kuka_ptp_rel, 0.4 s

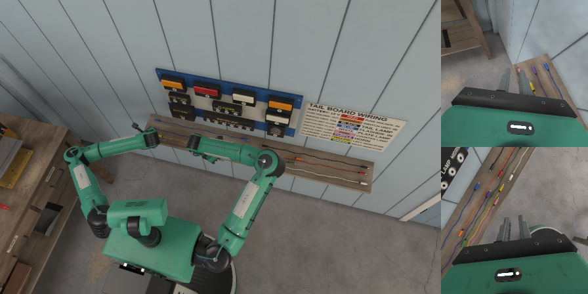R joints 113 19 -113 108 -88 95 -48, 544 -111 207, 20 -45 -87, -77 -62 14, 19. L joints 73 51 -81 113 -143 112 -66, 597 362 135, 35 62 -70, 87 -49 0, 19. Torso joints 566. Base. Camera -94 -419 1713, 41 19 -89, 28 -96 -8

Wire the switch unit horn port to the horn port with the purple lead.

R: PTP_REL {A1 -8.86, A2 -4.72, A3 -8.72, A4 -12.52, A5 -7.95, A6 -1.71, A7 10.04}
L: PTP_REL {A1 2.88, A2 -6.33, A3 -8.56, A4 -9.42, A5 4.25, A6 -0.75, A7 11.78}
SET_torso({t1 1.0})
